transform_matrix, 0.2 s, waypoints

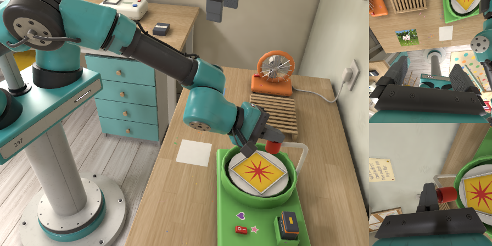R 877 61 214, 85 41 -34, -14 -44 -88, 0. L 649 215 420, 0 0 -100, 0 -100 0, 94. Camera 933 -501 706, -36 66 -66, 87 49 1
right matrix: 0.509 -0.140 0.849 0.877 -0.799 -0.445 0.406 0.061 0.321 -0.885 -0.338 0.214; gripper: 0.000
left matrix: 1.000 0.000 0.001 0.649 0.000 -1.000 0.000 0.215 0.001 0.000 -1.000 0.420; gripper: 0.094

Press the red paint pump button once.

right matrix: 0.507 -0.146 0.850 0.877 -0.801 -0.444 0.402 0.060 0.319 -0.884 -0.342 0.236
left matrix: 1.000 -0.001 0.001 0.649 -0.001 -1.000 0.000 0.215 0.001 0.000 -1.000 0.420
